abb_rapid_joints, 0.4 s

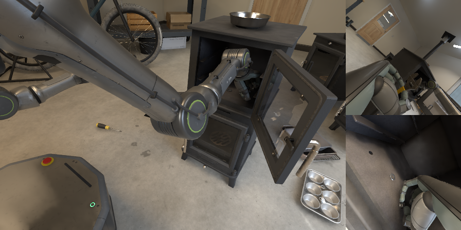R joints 34 21 68 7 -57 -15, 813 -439 509, 15 -39 -91, 97 22 7, 0, tips 9 44 128, 31 64 129, 8 52 85, -12 48 76, -25 47 68. L joints 6 -6 91 87 -51 -5, 581 -13 598, 0 -100 0, -98 0 -18, 4, tips 22 -38 129, 22 -67 130, 8 -53 74, -12 -52 66, -26 -50 60. Torso joints 461. Camera 56 -580 921, 66 46 -59, 59 -81 3
T_ROB_R: MoveAbsJ [33.7,21.4,68.2,7.1,-57.2,-15.2], vmax, fine, tool0;
T_ROB_R: g_MoveTo 0.0;
T_ROB_R: Set_thumb [8.6,43.7,127.9];
T_ROB_R: Set_index [31.1,63.8,128.8];
T_ROB_R: Set_middle [7.9,51.9,84.5];
T_ROB_R: Set_ring [-11.7,48.0,76.0];
T_ROB_R: Set_little [-24.8,47.1,68.2];
T_ROB_L: MoveAbsJ [5.7,-6.5,90.7,86.7,-51.5,-5.5], vmax, fine, tool0;
T_ROB_L: g_MoveTo 4.2;
T_ROB_L: Set_thumb [21.7,-38.4,128.6];
T_ROB_L: Set_index [21.7,-67.4,130.4];
T_ROB_L: Set_middle [7.7,-53.3,74.5];
T_ROB_L: Set_ring [-11.8,-51.7,66.4];
T_ROB_L: Set_little [-26.2,-49.6,60.3];
Set_torso [461.5];

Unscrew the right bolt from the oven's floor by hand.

T_ROB_R: MoveAbsJ [33.7,21.4,68.1,7.1,-57.1,-15.2], vmax, fine, tool0;
T_ROB_R: g_MoveTo 7.4;
T_ROB_R: Set_thumb [21.6,36.9,128.2];
T_ROB_R: Set_index [21.6,72.8,130.6];
T_ROB_R: Set_middle [7.9,51.9,84.6];
T_ROB_R: Set_ring [-11.7,47.9,76.2];
T_ROB_R: Set_little [-24.4,47.2,68.2];
T_ROB_L: MoveAbsJ [5.6,-6.5,90.8,86.6,-51.5,-5.4], vmax, fine, tool0;
T_ROB_L: g_MoveTo 0.0;
T_ROB_L: Set_thumb [24.1,-62.4,114.7];
T_ROB_L: Set_index [27.6,-43.7,112.0];
T_ROB_L: Set_middle [7.7,-52.5,75.2];
T_ROB_L: Set_ring [-11.9,-51.9,66.0];
T_ROB_L: Set_little [-25.3,-48.8,61.1];
